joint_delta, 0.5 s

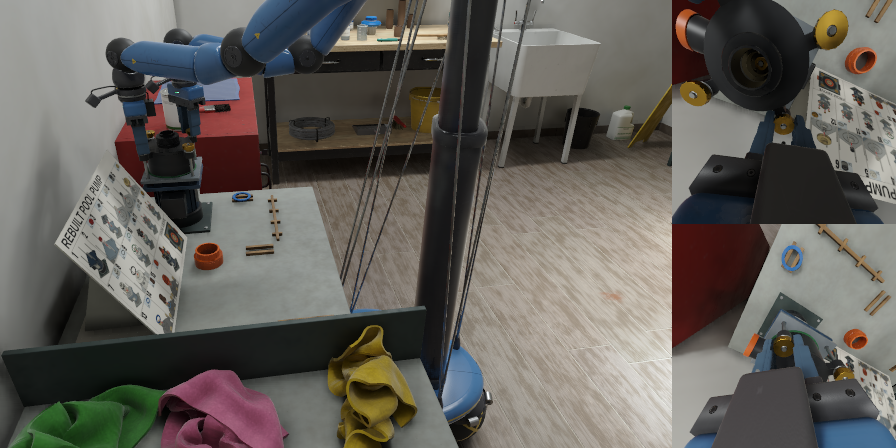R joints -17 29 73 0 -102 138, 586 -64 248, 0 0 -100, -86 52 0, 28. L joints -14 44 47 0 -91 -137, 659 74 247, -1 0 -100, -49 87 0, 28. Torso joints 833. Base. Camera 31 1197 724, 10 -86 -50, -99 -13 1

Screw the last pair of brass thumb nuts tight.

R501502496501497519540 L498500501497501469510 B500500500
